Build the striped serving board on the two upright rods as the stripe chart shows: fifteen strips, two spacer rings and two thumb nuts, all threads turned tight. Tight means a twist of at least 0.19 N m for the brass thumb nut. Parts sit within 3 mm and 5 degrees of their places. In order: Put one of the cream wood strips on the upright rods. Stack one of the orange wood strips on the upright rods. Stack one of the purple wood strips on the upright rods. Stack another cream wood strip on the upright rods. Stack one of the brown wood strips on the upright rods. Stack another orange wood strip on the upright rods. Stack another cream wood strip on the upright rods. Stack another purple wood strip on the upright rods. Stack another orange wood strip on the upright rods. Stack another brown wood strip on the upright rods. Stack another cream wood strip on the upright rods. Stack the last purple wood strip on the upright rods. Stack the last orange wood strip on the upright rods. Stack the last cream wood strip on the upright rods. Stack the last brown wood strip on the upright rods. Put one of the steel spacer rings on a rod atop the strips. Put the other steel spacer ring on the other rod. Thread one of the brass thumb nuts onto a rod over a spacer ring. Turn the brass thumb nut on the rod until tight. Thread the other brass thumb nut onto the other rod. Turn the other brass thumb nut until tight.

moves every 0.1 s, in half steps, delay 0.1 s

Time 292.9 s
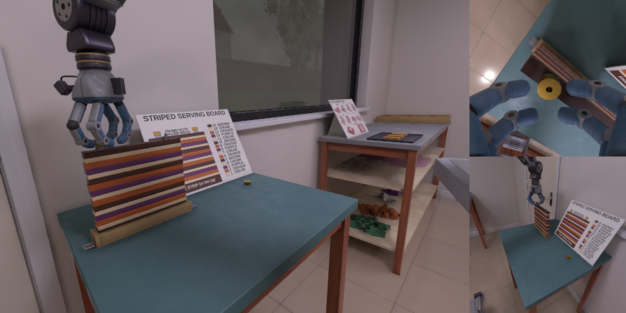C513 R433514370500600500510500600038t519474631i518529630m482522631r482478631e507405334

Ri500497500
Ri500496500
hold
Ri500497500
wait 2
R500496500
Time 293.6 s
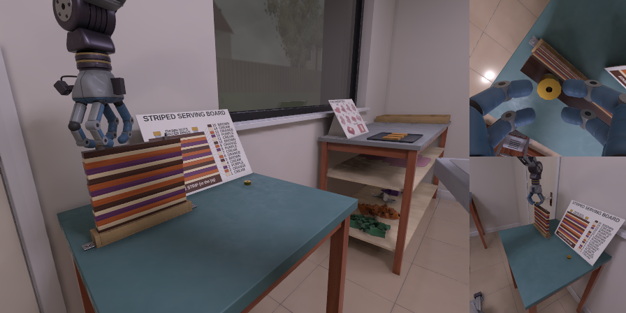C513 R433514370500600500510500600030t519477631i518523630m482523631r482477631e507405334

R500478502500498500500
R505458507500490500500
R526458533500460500500
R550470562500428500500
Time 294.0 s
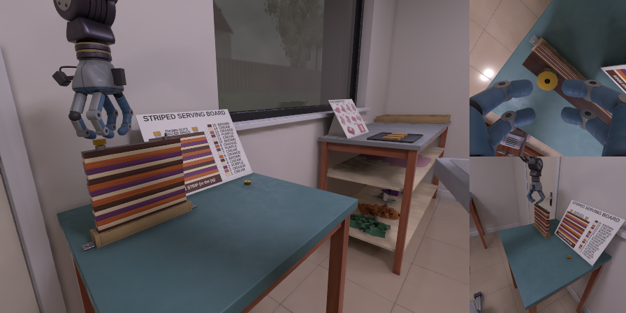C513 R434509371500600500503500600030t519477631i518523630m482523631r482477631e508403334

R565484580500408500500
R567494584498400500500
R567500584498398500500
R565502580500402500500
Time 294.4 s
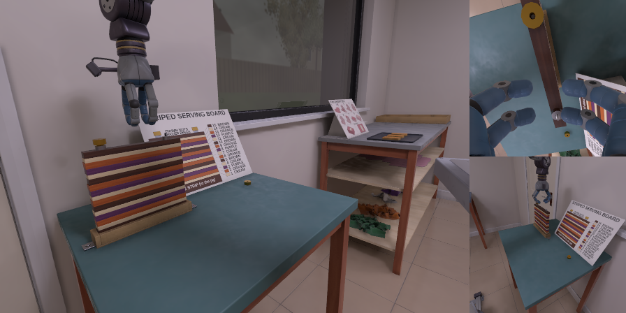C513 R447506388500600499440501580030t519477631i518523630m482523631r482477631e516399341

R551500564500422500500
R536500544500446500500
R519500522500470500500
R507500507
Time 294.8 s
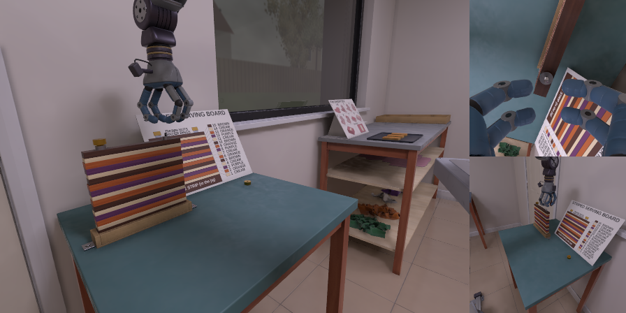C513 R457506400500600500409500540030t519477631i518523630m482523631r482477631e521399347

hold
R500500500
R500500502
R512510513500496500500
R523524525500490500500
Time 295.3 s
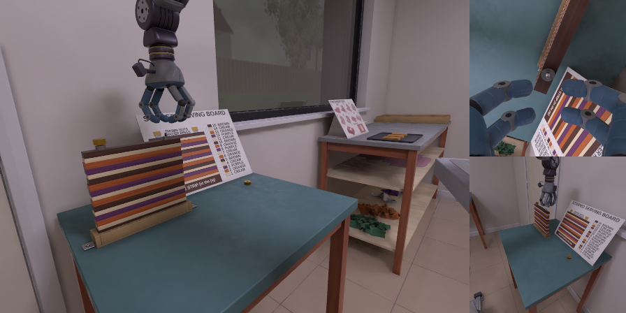C513 R458506401500600500408500538030t519477631i518523630m482523631r482477631e522399348

R540540541500482500500
R553550554500476500500
R563556562500474500500
R563558564500472502500
